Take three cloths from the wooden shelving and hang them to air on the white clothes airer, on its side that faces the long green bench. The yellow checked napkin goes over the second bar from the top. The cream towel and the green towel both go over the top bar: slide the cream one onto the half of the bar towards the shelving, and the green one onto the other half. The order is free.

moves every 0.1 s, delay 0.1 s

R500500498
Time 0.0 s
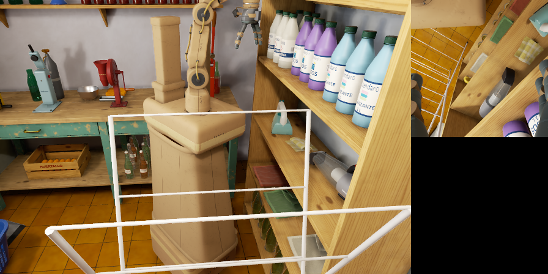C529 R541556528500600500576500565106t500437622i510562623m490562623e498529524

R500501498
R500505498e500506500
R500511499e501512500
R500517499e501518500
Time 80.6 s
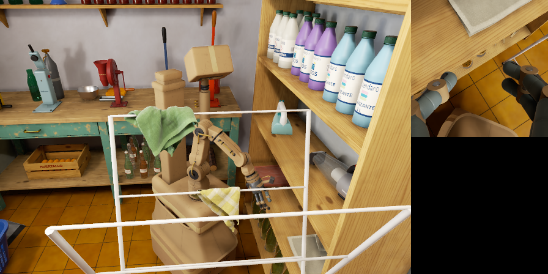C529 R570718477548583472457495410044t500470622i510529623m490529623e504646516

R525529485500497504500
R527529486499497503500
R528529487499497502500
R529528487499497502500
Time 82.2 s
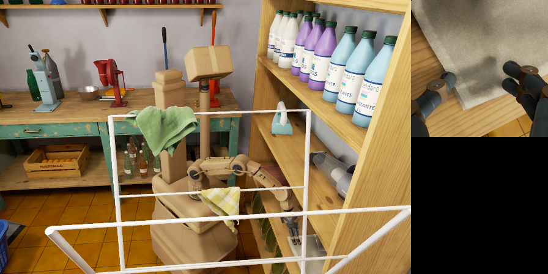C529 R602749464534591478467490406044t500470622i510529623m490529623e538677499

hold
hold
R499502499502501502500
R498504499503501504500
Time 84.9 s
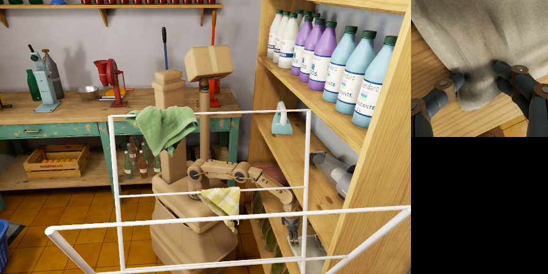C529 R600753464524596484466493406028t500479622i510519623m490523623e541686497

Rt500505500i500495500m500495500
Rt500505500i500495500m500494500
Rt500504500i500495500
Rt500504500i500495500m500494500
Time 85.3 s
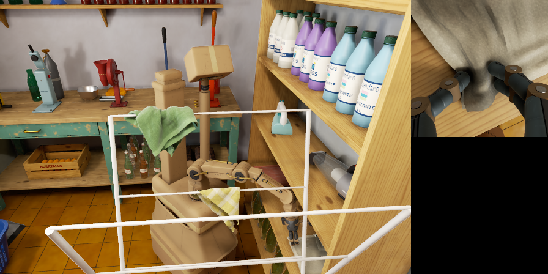C529 R600753464524596484466493406019t500484622i510514623m490520623e541686497

Rt500504500i500495500m500494500
Rt500504500i500495500m500494500
Rt500505500i500494500m500494500
Rt500505500i500494500m500494500
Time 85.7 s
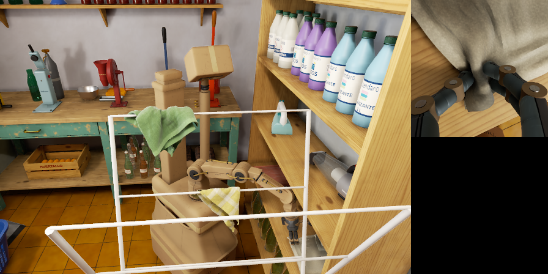C529 R600753464524596484466492406011t500488622i510509624m490516624e541686497

Rt500505500i500494500m500494500
Rt500506499i500493499m500493499
Rt500505499i500492498m500498499
Rt500509496i500491496m500492497
Rt500522488i500481490m500482493
Rt500532477i500472482m500473486
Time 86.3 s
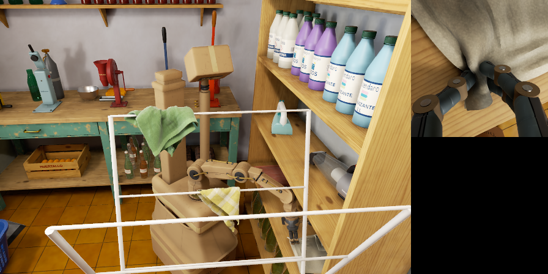C529 R600753464524596484466492406006t500490623i510506625m490513623e541686497

Rt500534474i500470480m500473485
hold
R500500499499500499500t500533475
R499498499498500498500
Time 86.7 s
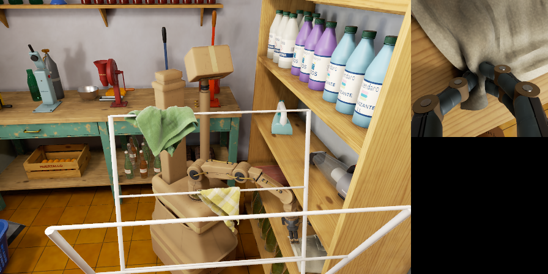C529 R600753464524596483466492406001t500491622i510506624m490509622e541685497

R498496500498499497500m500476486
R498494499498499496500
R497492499497499495500
R496491500496499494500
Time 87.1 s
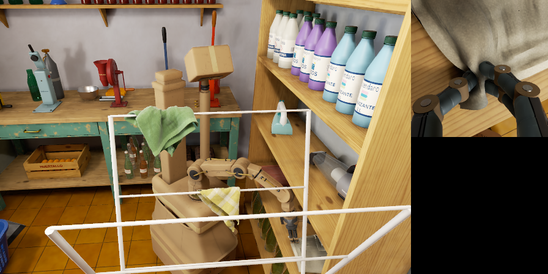C529 R600751464529594481467491406001t500491622i510506624m490509622e540681498

R494489500496500494500
R492488499497500494500
R491487499497499495500
R491487499497499495500
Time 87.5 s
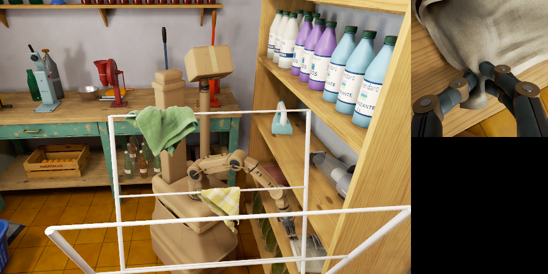C529 R597746463538589476467489406001t500492622i510506624m490509622e535672500

R492487500497499495500
R493489500498500496500
hold
R498499499500500500500
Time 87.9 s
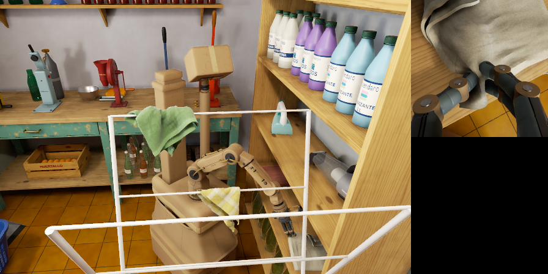C529 R594741463543586473466487407001t500492622i510506624m490509622e530665501

hold
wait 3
R500499501
hold
hold
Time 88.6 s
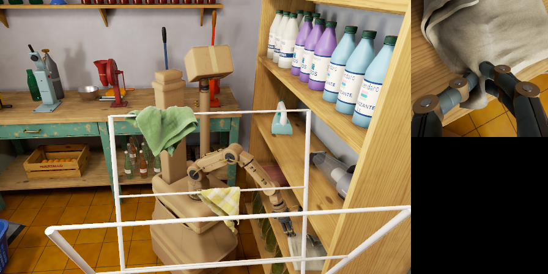C529 R594741463543586473467487407001t500492622i510506624m490509622e530664502

R499500500
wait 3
R488492498500501500500
R476484496501503501500
R468478495502504501500
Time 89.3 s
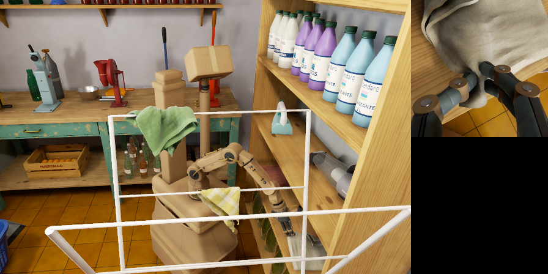C529 R592740463543586472466487407001t500492622i510506624m490509622e529663502

R465475496502504501500
R464471499501504501500
R466467501501505500500
R470463504501505498500
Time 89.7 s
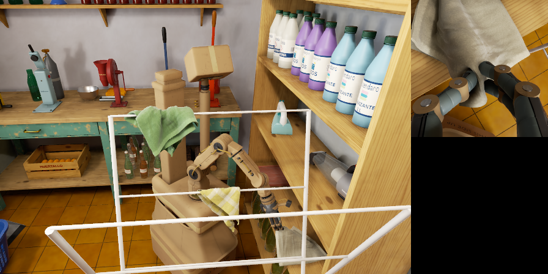C529 R578729462541587472461489409001t500492622i510506624m490509622e517653506

R475459507501505497500
R481456509501504496500
R486454511500503495500
R491452513499503494500
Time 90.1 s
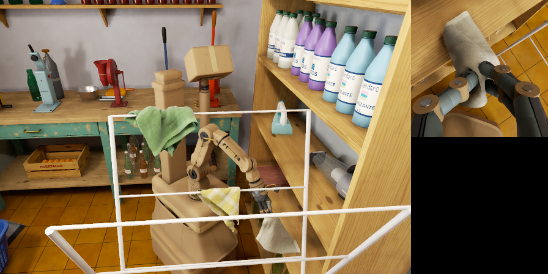C529 R567711465543585470454492412001t500492622i510506624m490509622e503646515

R494451515499502493500
R496451516499502493500
R498452516499502493500
R498455516498501492500
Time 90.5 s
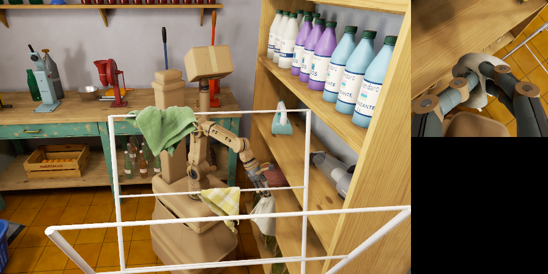C529 R564690472550580467450495413001t500492622i510506624m490509622e493644523

R497458515498501492500
R497463514499501493500
R497470512499501494500
R498483506500500496500
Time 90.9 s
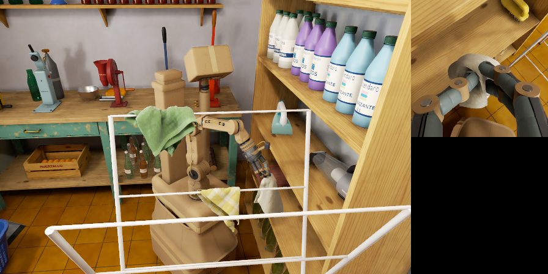C529 R562671479558573463448498415001t500492622i510506624m490509622e487645527

R499494501
hold
hold
hold
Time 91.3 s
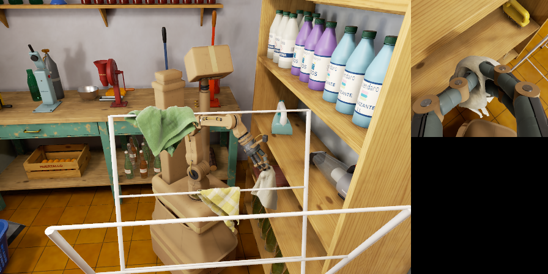C529 R562667481560571463448500415001t500492622i510506624m490509622e485645528

hold
R500501498
hold
hold
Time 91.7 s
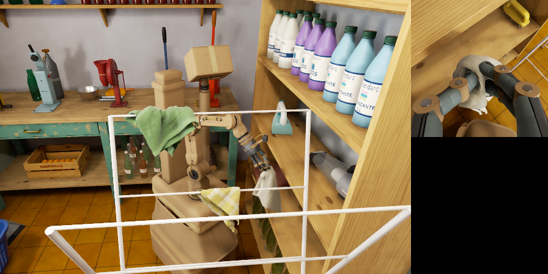C529 R562667481560571463448500415001t500492622i510506624m490509622e485645528

hold
hold
R500498499
R500494499e500494500
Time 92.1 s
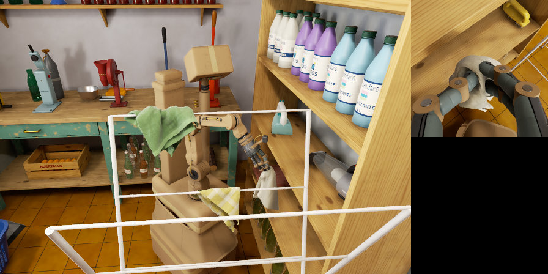C529 R562667481560571463448500415001t500492622i510506624m490509622e485645528

R500490499e499488500
R500486499e499484500
R500482499e500482500
R500478498e500480500
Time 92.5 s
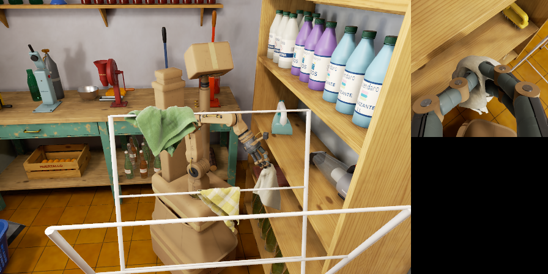C529 R562661481560571463448500415001t500492622i510506624m490509622e485639528

R500475498e501479499
R500475499e501479499
R500478499e500480500
R500480499e499480500
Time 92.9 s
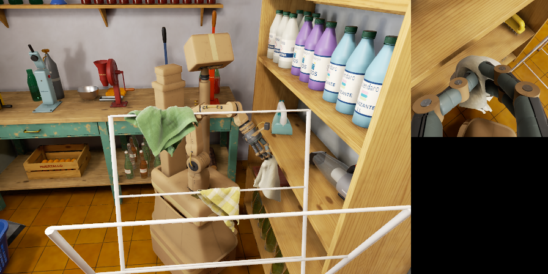C529 R562652481560571463448500414001t500492622i510506624m490509622e486632528

R500480499e499480501
R500479499e499480500
R500479499e499480500
R500480499e499480501
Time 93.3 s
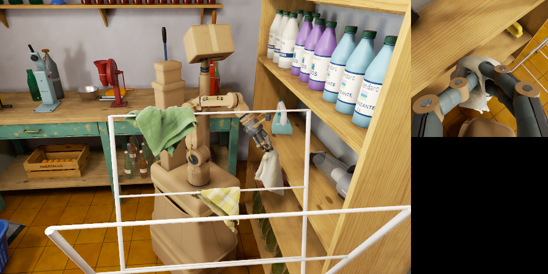C529 R562643481560571463448500415001t500492622i510506624m490509622e486623528

R500480498e499480500
R500480498e499480501
R499479499e499480500
R499480499e499480501
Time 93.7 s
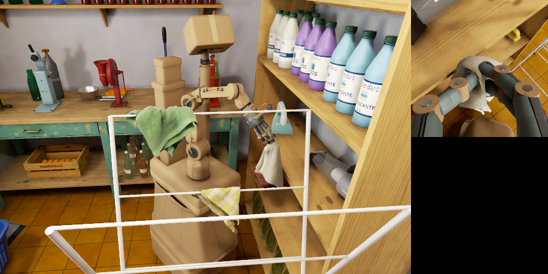C529 R562634481560571463448500414001t500492622i510506624m490509622e486613528

R500481499e499480501
R500480499e499480500
R500480499e499480500
R500480498e500480500
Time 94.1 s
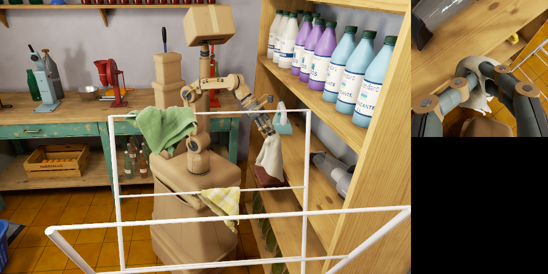C529 R562625481560571463448500415001t500492622i510506624m490509622e486605528

R500481498e499480500
R500480499e499480500
R500478499e500480500
R500479498e500480500
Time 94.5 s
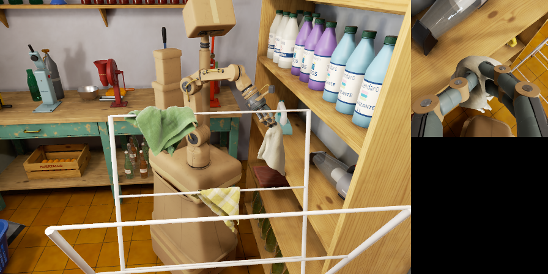C529 R562616481560571463448500415001t500492622i510506624m490509622e486596528

R499480498e499480501
R499480499e499480501
R500481499e499480501
R500481499e499480500
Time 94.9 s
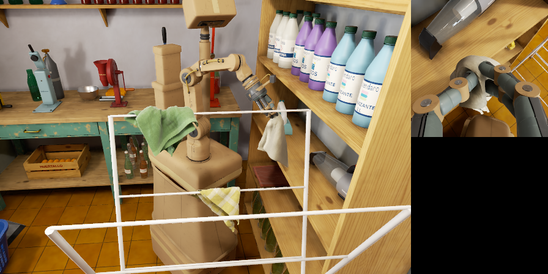C529 R562607481560571463448500415001t500492622i510506624m490509622e486587528

R500480498e499480500
R500482498e499480501
R500485499e498480501
R499490499e498486501
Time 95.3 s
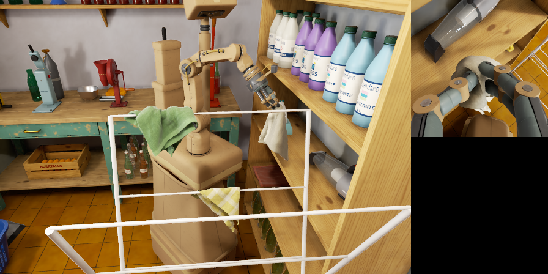C529 R562598481560571463448500415001t500492622i510506624m490509622e486575528

R499494498e499493501
hold
R500499499
hold
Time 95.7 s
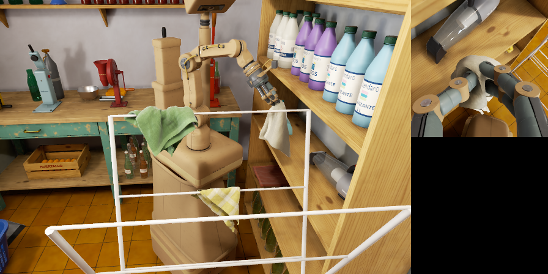C529 R562596481560571463448500414001t500492622i510506624m490509622e485573528

hold
hold
hold
hold
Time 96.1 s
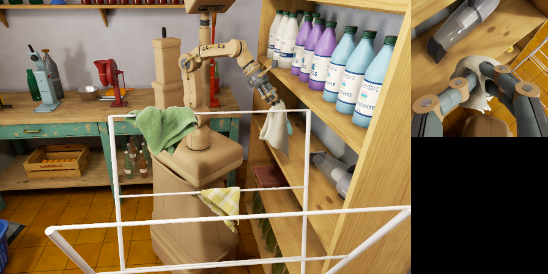C529 R562596481560571463448500415001t500492622i510506624m490509622e485574528

R496492489498505499500
R492485480497510498500
R490480475496512497500
R489478473495513497500
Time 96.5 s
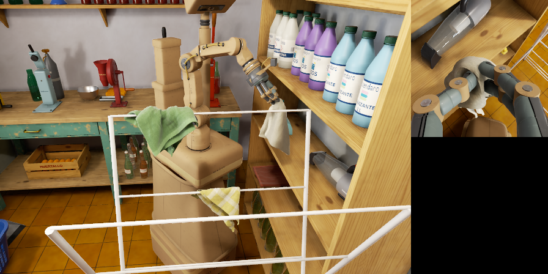C529 R560592477559569457442499418001t500492622i510506624m490509622e486573528

R487477471494515496500
R485476469494516496500
R484475469494516496500
R484475469494517496500
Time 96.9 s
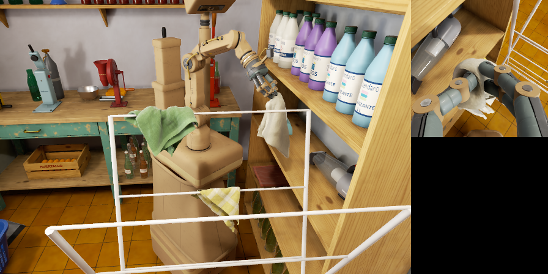C529 R555582465551562441426496433000t500493621i510506624m490509622e489573526

R483475469493517495500
R483476469492517495500t500531477
R483477470492516495500
R484478469492516495500
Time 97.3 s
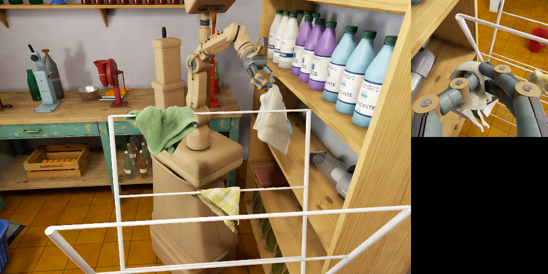C529 R546570450536551422410497456000t500493621i510506625m490509622e495573521

R485480468492515495500
R487481467491513496500
R491483465489511496500
R495485462487510496500
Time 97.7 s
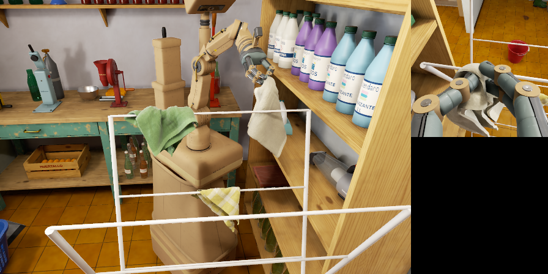C529 R541562438523541412403499474000t500493621i510506625m490509623e499574516

R498487460486508496500
R500488458486505497500
R501490456485504497500
R501492456484503497500
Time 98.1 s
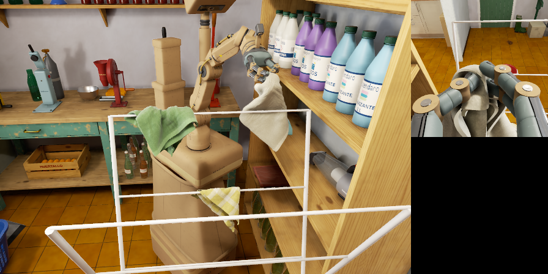C529 R539556421514522403401500485000t500494621i510506625m490510623e505577508

R501493458484501498500
R501494460484500498500
R500496464485499498500
R499498468486498498500
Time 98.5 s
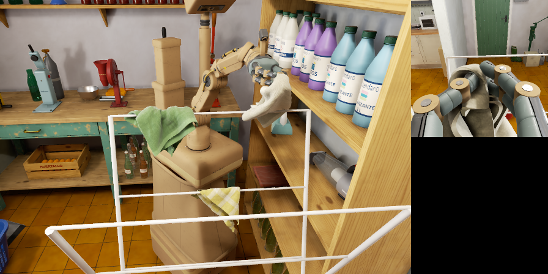C529 R540552401512496401401501488000t500494620i510507625m490510623e510584494

R498500473488497499500
R498501478491497499500
R498500487495498499500
R499500495
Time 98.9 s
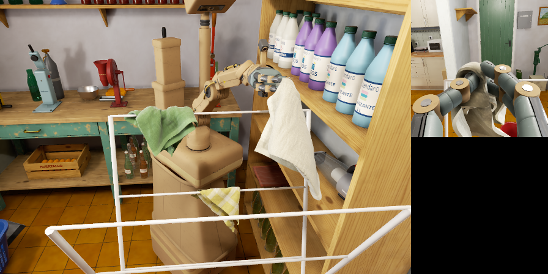C529 R539552391516481403401500484000t500494620i510507625m490510623e510590487

R500500499499500500500
hold
hold
hold
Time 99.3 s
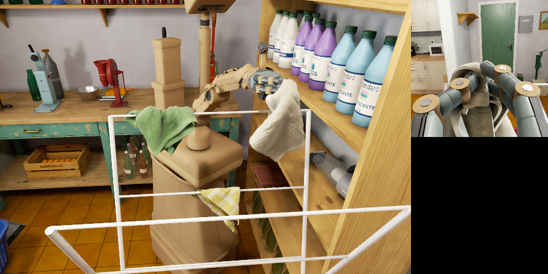C529 R539552390516479404401500484000t500494620i510507625m490509623e510591486

hold
hold
hold
hold
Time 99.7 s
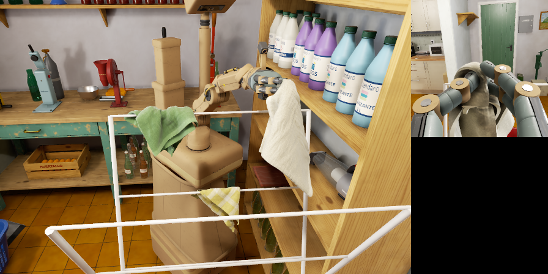C529 R539552390516479404401500484000t500494620i510507625m490509623e510591486

hold
hold
hold
hold
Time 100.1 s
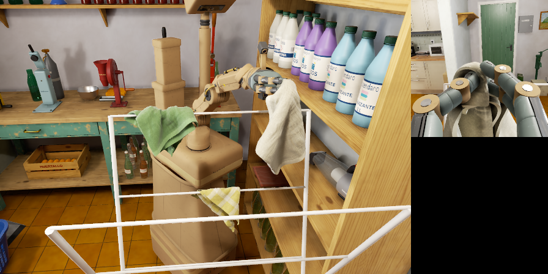C529 R539552390516479404401500484000t500494620i510507625m490509623e510591486

hold
hold
hold
hold
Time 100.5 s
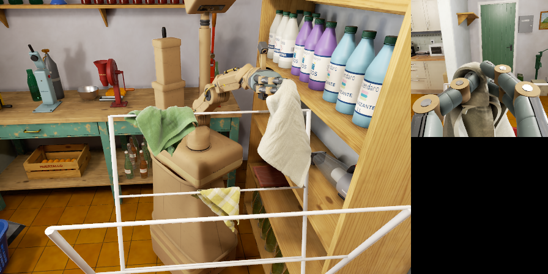C529 R539552390516479404401500484000t500494620i510507625m490509623e510591486

hold
hold
hold
hold
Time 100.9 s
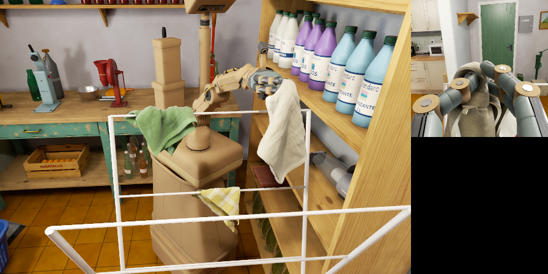C529 R539552390516479404401500484000t500494620i510507625m490509623e510591486

hold
hold
hold
hold
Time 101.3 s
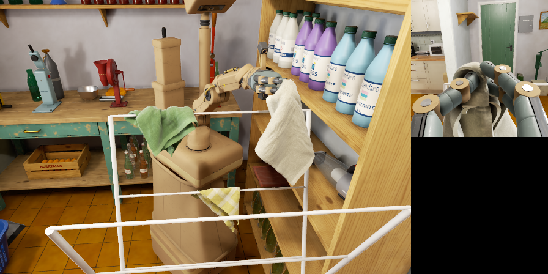C529 R539552390516479404401500484000t500494620i510507625m490509623e510591486

hold
hold
hold
hold
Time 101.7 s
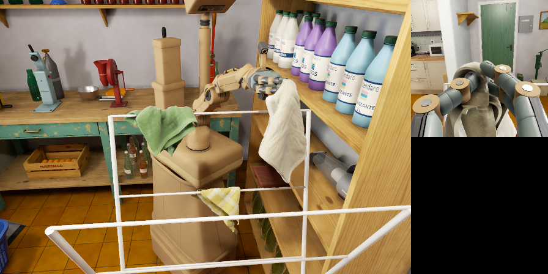C529 R539552390516479404401500484000t500494620i510507625m490509623e510591486

hold
hold
hold
hold
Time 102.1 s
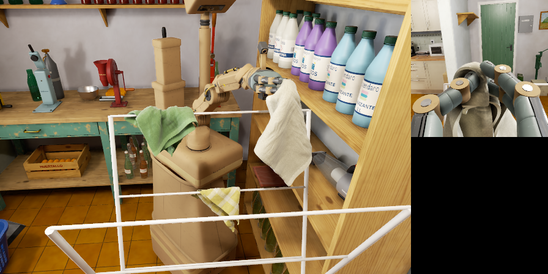C529 R539552390516479404401500484000t500494620i510507625m490509623e510591486

hold
R498503505504502500500
R498506510508504501500
R498508516511504501500
